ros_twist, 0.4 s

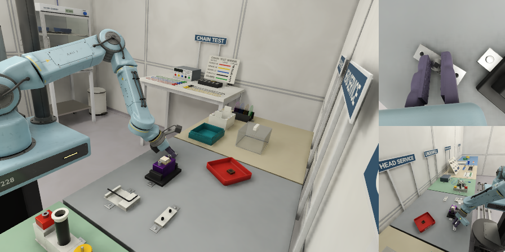R 389 440 23, 44 51 -74, 75 -66 0, 14. Camera 824 -240 498, -44 81 -39, 85 51 10

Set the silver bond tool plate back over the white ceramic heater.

twist: {linear: {x: 0.002, y: -0.015, z: 0.054}, angular: {x: 0.00, y: 0.00, z: -0.02}}
gripper: {position: 0.000}
